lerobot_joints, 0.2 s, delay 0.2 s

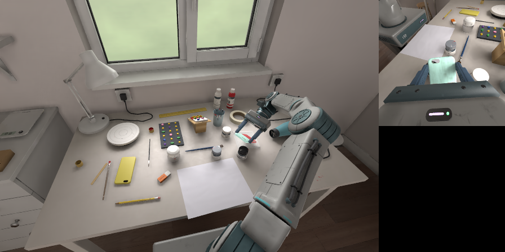R joints 55 64 38 63 1 106 43, 506 -232 845, -36 75 -55, 90 44 0, 69. Torso joints 404. Base. Head -11 42. Camera 5 134 1421, 72 -14 -67, -20 -98 0
{"j1.pos": 55.3, "j2.pos": 63.8, "j3.pos": 38.1, "j4.pos": 63.5, "j5.pos": 1.0, "j6.pos": 105.9, "j7.pos": 42.7, "grip.pos": 63, "t1.pos": 403.6, "forward.pos": 0.0, "left.pos": 0.0, "turn_left.pos": 0.0, "pan.pos": -11.3, "tilt.pos": 42.4}

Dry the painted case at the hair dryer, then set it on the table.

{"j1.pos": 54.1, "j2.pos": 64.6, "j3.pos": 38.1, "j4.pos": 61.7, "j5.pos": -0.4, "j6.pos": 107.9, "j7.pos": 41.3, "grip.pos": 59, "t1.pos": 403.6, "forward.pos": 0.0, "left.pos": 0.0, "turn_left.pos": 0.0, "pan.pos": -11.3, "tilt.pos": 42.4}
